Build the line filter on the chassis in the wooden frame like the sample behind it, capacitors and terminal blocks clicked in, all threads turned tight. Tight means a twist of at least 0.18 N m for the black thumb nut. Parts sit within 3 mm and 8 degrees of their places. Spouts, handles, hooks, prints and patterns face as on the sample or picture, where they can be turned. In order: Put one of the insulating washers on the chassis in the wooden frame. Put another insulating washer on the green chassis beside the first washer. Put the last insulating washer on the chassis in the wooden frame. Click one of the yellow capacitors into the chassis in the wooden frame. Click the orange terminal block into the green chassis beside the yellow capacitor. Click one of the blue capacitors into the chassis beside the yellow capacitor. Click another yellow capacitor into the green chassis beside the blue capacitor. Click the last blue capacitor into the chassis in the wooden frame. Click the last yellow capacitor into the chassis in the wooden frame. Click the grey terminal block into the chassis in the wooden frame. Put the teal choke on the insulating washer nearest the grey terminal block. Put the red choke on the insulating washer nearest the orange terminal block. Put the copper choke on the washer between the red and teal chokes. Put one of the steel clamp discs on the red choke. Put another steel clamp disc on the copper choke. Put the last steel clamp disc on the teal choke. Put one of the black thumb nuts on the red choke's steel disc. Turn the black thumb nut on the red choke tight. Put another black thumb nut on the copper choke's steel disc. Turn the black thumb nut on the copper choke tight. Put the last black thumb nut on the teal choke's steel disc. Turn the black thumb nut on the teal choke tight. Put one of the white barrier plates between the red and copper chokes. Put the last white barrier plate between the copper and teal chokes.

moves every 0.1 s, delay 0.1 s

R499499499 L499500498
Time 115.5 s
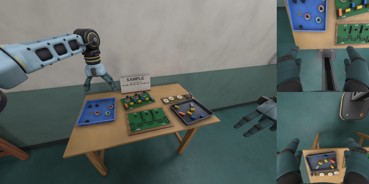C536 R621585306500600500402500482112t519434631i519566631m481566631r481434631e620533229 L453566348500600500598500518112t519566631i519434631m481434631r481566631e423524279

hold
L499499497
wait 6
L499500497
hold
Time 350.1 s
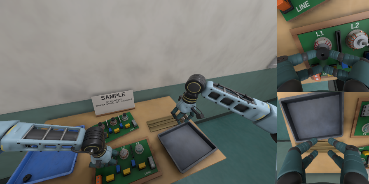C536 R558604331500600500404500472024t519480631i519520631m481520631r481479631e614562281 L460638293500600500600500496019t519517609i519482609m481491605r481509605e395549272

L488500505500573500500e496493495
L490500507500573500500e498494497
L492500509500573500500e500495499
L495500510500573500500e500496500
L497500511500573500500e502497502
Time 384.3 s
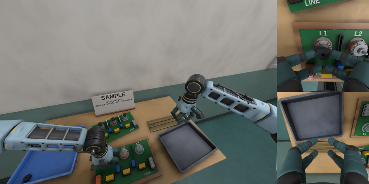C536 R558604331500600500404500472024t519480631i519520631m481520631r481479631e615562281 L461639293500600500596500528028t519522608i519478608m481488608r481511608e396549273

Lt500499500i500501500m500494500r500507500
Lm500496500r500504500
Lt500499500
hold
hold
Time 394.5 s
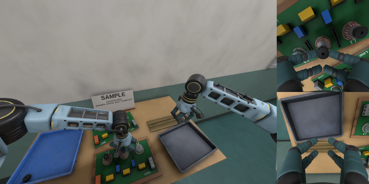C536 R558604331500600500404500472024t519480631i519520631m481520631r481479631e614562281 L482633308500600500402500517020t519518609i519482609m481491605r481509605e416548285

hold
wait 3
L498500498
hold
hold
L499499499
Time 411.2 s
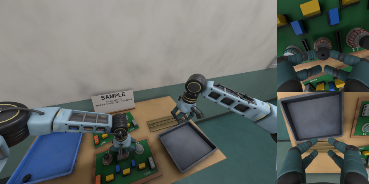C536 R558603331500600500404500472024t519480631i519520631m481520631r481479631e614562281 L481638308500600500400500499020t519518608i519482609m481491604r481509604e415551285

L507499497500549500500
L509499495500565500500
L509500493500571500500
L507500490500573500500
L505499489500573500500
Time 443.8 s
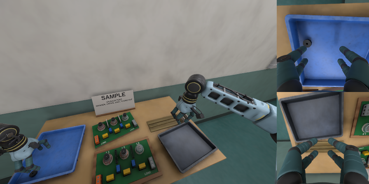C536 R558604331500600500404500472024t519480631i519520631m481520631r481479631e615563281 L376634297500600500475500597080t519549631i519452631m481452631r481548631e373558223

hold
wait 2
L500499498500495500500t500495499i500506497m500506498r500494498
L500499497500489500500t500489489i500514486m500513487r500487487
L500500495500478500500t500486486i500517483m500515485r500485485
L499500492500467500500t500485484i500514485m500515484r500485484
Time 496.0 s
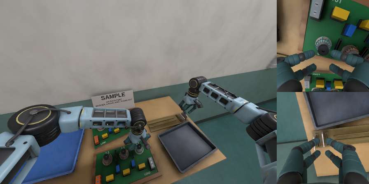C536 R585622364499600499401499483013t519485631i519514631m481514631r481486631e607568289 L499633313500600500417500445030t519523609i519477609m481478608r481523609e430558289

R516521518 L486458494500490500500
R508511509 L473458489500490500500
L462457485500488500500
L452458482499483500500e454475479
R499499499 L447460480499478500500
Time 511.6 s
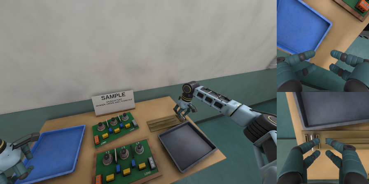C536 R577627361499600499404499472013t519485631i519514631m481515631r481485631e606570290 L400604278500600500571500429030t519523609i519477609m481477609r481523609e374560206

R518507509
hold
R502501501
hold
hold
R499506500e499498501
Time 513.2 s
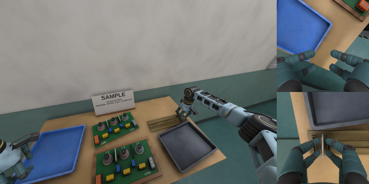C536 R583638365500600500404500472013t519485631i519514631m481515631r481485631e604572292 L400604278500600500571500429030t519523609i519477609m481477609r481523609e374560206

Rt500504500i500496500m500496500r500505500
hold
Ri500496500m500496500r500505500
Rt500504500i500496500m500496500r500505500
Ri500496500m500496500r500505500
Rt500504500i500496500m500496500r500505500
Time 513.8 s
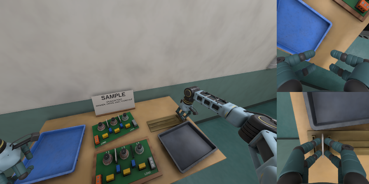C536 R583638365500600500404500472004t519490631i519510631m481510631r481491631e604572292 L400604278500600500571500429030t519523609i519477609m481477609r481523609e374560206

Rt499500500i500499500m500499500r500502499
Rt500507496i500488494m500488494r500513493
Rt500514492i500477486m500477486r500524485
Rt500519489i500471481m500470480r500529480
Rm500471481
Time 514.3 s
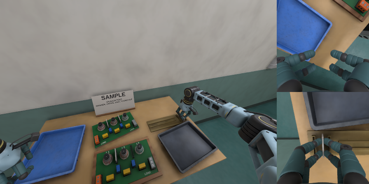C536 R583638365500600500404500472000t518493630i519507630m481508630r481494631e604572292 L400604278500600500571500429030t519523609i519477609m481477609r481523609e374560206

Rt500517491m500472482
Rr500528482
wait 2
R501492499
R500483498
R495470496
R488461491
R475462483
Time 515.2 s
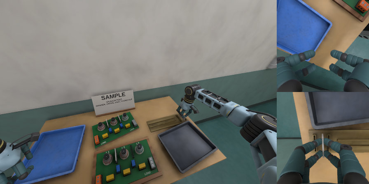C536 R583633365500600500404500472000t518493629i519507630m481508630r481494630e605571291 L400604278500600500571500429030t519523609i519477609m481477609r481523609e374560206

R464470476
R453483469
R448492466
R445498464499501501500
R444500463e494504505
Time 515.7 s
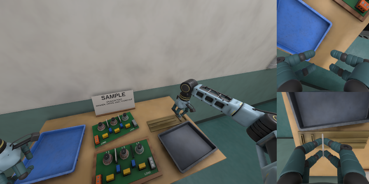C536 R567621355501600501404501472000t518493629i519507630m481508630r481494630e607569290 L400604278500600500571500429030t519523609i519477609m481477609r481523609e374560206

R444501462e490503509
R443500462
R443500463
R443500463
R444501463499501500500
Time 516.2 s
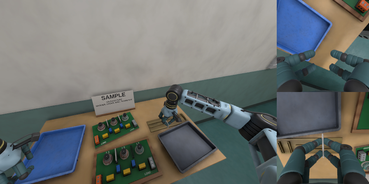C536 R542622339500600501404501473000t518493629i519507630m481508630r481494630e603571293 L400604278500600500571500429030t519523609i519477609m481477609r481523609e375560206

R444500462
R444500463
R444500463e462508520
R445500463500501501500
R446500463
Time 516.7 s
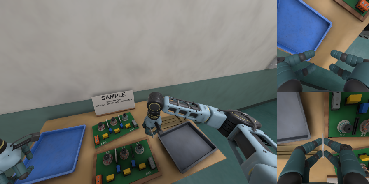C536 R517622323501600500404501474000t518493629i519507630m481508630r481494630e589576302 L400604278500600500571500429030t519523609i519477609m481477609r481523609e375560206

R448504465
R453510469
R465519476
R477525484
R489524491
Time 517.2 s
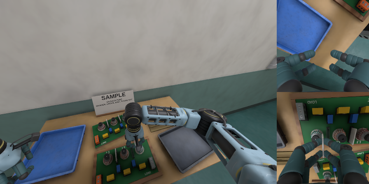C536 R495625309501600500403501475000t518493629i519507630m481508630r481494630e570580307 L400604278500600500571500429030t519523609i519477609m481477609r481523609e375560206

R496518496
R500511498
hold
Rt501516491m500471481
hold
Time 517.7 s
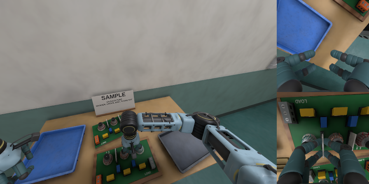C536 R491633307500600500403500474000t518493629i519507630m481508630r481494630e568583307 L400604278500600500571500429030t519523609i519477609m481477609r481523609e375560206

hold
hold
hold
R502499500
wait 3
R502501498
R502502496
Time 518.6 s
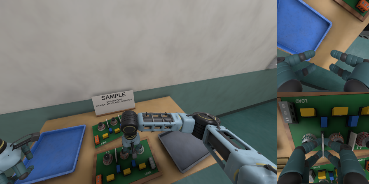C536 R492633307500600500403500474000t519493629i519507630m481508630r481494630e568583306 L400604278500600500571500429030t519523609i519477609m481477609r481523609e375560206

R502503496
R501503497
R501504499
R501505499
R502506499
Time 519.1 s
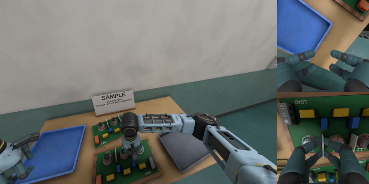C536 R492634306500600500403500474000t519493629i519507630m481508630r481494630e568584306 L400604278500600500571500429030t519523609i519477609m481477609r481523609e375560206

R502506499
R502507500
R502508499
hold
R502507499t500517491i500473483m500472482r500528481
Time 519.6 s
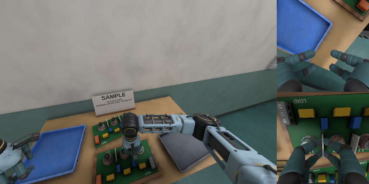C535 R492635307500600500403500475000t519493629i519507629m481508630r481494630e569585306 L400605278500600501571500429030t519523609i519477609m481477609r481523609e375560207

hold
hold
R502501498
R501496498
R501493499
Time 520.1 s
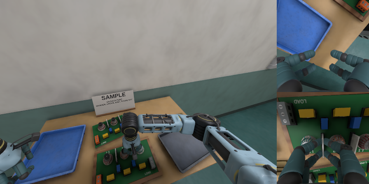C535 R492635307500600499403500475000t519493629i519507630m481508630r481494630e569585306 L400605278500600500571500429030t519523609i519477609m481477609r481523609e375560207

R501491499
hold
R501496499
hold
hold
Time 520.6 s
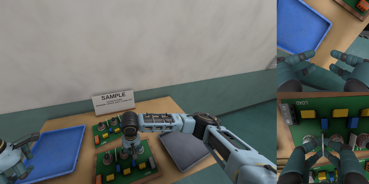C536 R492633306500600500403500474000t519493629i519507630m481508630r481494630e568584306 L400604278500600500571500429030t519523609i519477609m481477609r481523609e375560206

hold
R500501500
R500502501
R500503501
R501503500
R501504499
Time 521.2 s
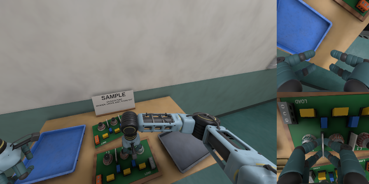C536 R492633307500600500403500474000t519493629i519507630m481508630r481494630e568584306 L400604278500600500571500429030t519523609i519477609m481477609r481523609e375560206

R502505499
R502506499
R502506500
R501506500
R501507499
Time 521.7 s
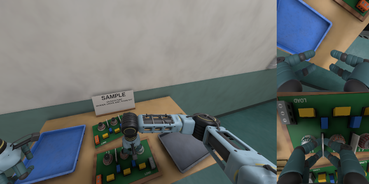C536 R492635307500600500403500474000t519493629i519507630m481508630r481494630e568585306 L400604278500600500571500429030t519523609i519477609m481477609r481523609e375560207

R501507499
hold
hold
R502501499
R501496499
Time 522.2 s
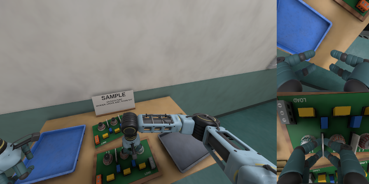C535 R492635307500600499403500474000t519493629i519507629m481508630r481494630e568585306 L400605278500600500571500429030t519523609i519477609m481477609r481523609e375560207

R501493499
R501491499
R501492499
hold
hold
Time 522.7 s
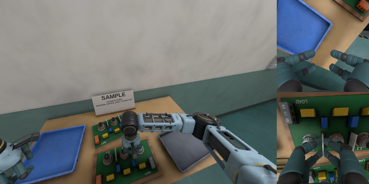C536 R492633307500600500403500474000t519493629i519507630m481508630r481494630e568584306 L400604278500600500571500429030t519523609i519477609m481477609r481523609e375560206

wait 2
R501501500
hold
R501503500
R501503499
R501504499
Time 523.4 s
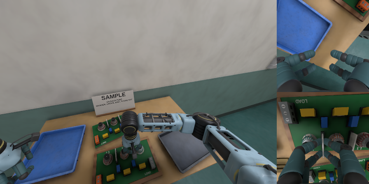C536 R492633307500600500403500474000t519493629i519507630m481508630r481494630e568584306 L400604278500600500571500429030t519523609i519477609m481477609r481523609e375560206

R501505499
R501506499
R501507500
R502506500
R502505499
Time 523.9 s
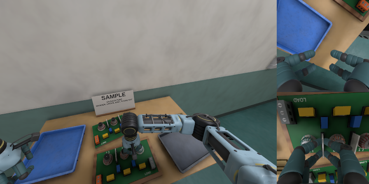C536 R492635307500600500403500474000t519493629i519507630m481508630r481494630e568585306 L400604278500600500571500429030t519523609i519477609m481477609r481523609e375560206

hold
R501501499
hold
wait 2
Rt500509496i500485492m500485492r500515492
Rt500500499i500499500m500500501r500499500
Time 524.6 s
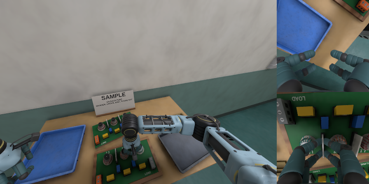C536 R492637307500600500403500474000t519493629i519507630m481508630r481494630e569585306 L400604278500600500571500429030t519523609i519477609m481477609r481523609e375560206

Rt500498500i500502500m500502500r500498500
R501500499
hold
Rt500499500i500501500m500502500r500499500
Ri500501500m500502500
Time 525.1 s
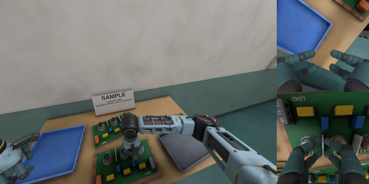C536 R492637307500600500403500474003t519491629i519510630m481510630r481491631e569585306 L400604278500600500571500429030t519523609i519477609m481477609r481523609e375560206

hold
R501496499i500502500r500496500
R501490499t500498501i500503500m500502500e500493503
R501479499t500497501r500496500
R501466500t500497501i500502500
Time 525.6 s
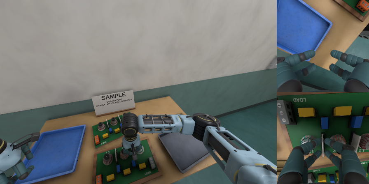C536 R492635307500600500403500474007t519489630i519512630m481513631r481488631e568585306 L400604278500600500571500429030t519523609i519477609m481477609r481523609e375560206

R504457500t500498501i500501501
R509452501i500501501
R519451504e514468507
R530451507e527459505
R542456510e538457499
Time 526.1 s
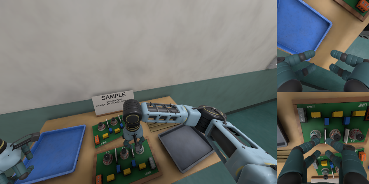C536 R496616308500600500403500474011t519486631i519514631m481514631r481486631e570576309 L400604278500600500571500429030t519523609i519477609m481477609r481523609e375560206

R550466511
R554478512
R555489513
R556497513
R556500513
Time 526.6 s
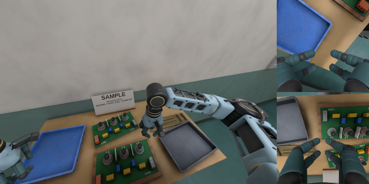C536 R517603313499600500403500474011t519486631i519514631m481514631r481486631e590564304 L400604278500600501571500429030t519523609i519477609m481477609r481523609e375560206

R556500513
R556500513
R554500513
R551500512
R542500509
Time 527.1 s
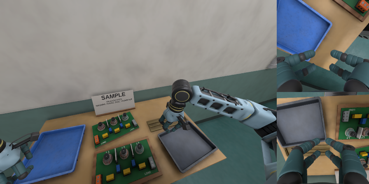C536 R541603319499600500403499474011t519486631i519514631m481514631r481486631e609563289 L400604278500600500571500429030t519523609i519477609m481477609r481523609e375560206

R530500506
R518500503
hold
R503500500
hold
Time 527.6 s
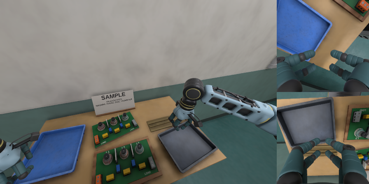C536 R552604322500600500403500474011t519486631i519514631m481514631r481486631e615561281 L400604278500600500571500429030t519523609i519477609m481477609r481523609e374560207

hold
hold
hold
R499500499
hold
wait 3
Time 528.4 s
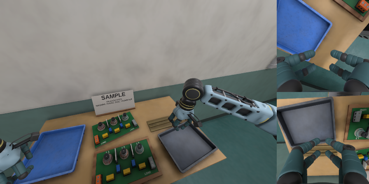C536 R552604322500600500403500474011t519486631i519514631m481514631r481486631e615561281 L400604278500600500571500429030t519523609i519477609m481477609r481523609e375560207

hold
hold
hold
hold
hold
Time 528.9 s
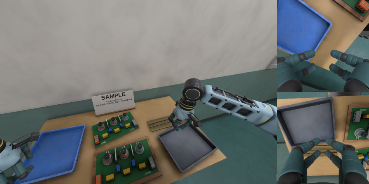C536 R552604322500600500403500474011t519486631i519514631m481514631r481486631e615561281 L400604278500600500571500429030t519523609i519477609m481477609r481523609e375560207

done
